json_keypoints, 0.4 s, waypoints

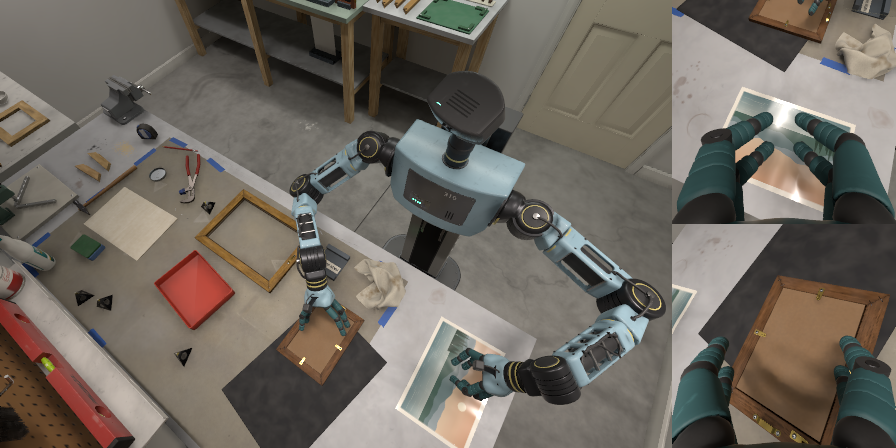R 560 -95 54, 47 44 -77, 41 -88 -25, 112, tips 19 -66 131, 19 66 131, -19 66 131, -19 -66 131. L 474 271 149, 20 -53 -82, -93 -36 0, 22, tips 19 19 131, 19 -19 131, -19 -19 131, -19 19 131. Base. Camera 697 113 1047, -38 -33 -86, -58 82 -6
{"right": {"points": [503.2, -147.5, 146.2, 532.8, -37.1, 70.9, 586.6, -152.7, 37.8], "thumb": [18.6, -65.7, 131.3], "index": [18.6, 66.1, 130.9], "middle": [-18.6, 66.0, 131.3], "ring": [-18.6, -66.4, 131.1]}, "left": {"points": [449.9, 334.7, 248.4, 454.7, 263.9, 149.5, 493.6, 278.7, 149.5], "thumb": [18.6, 18.7, 131.0], "index": [18.6, -19.1, 131.2], "middle": [-18.6, -18.8, 131.1], "ring": [-18.6, 18.8, 131.1]}, "base": [0.0, 0.0, 0.000]}

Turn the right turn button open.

{"right": {"points": [496.5, -155.7, 146.0, 525.4, -44.8, 71.1, 580.0, -159.9, 37.6], "index": [18.6, 66.7, 131.3], "middle": [-18.6, 66.8, 131.3], "ring": [-18.6, -66.1, 130.6]}, "left": {"points": [449.9, 334.5, 248.5, 454.6, 263.7, 149.5, 493.8, 278.6, 149.5], "thumb": [18.6, 19.0, 131.1], "index": [18.6, -19.3, 131.3], "middle": [-18.6, -18.7, 131.2], "ring": [-18.6, 19.2, 131.2]}, "base": [0.0, -0.1, 0.000]}
